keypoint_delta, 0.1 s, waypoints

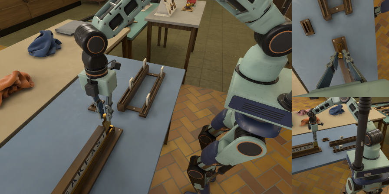R -137 466 427, -1 100 0, 95 1 -32, 18. Base. Camera 612, 2 66 75, 100 -2 0

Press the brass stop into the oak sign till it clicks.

R500501498516499494481499505 B500500500
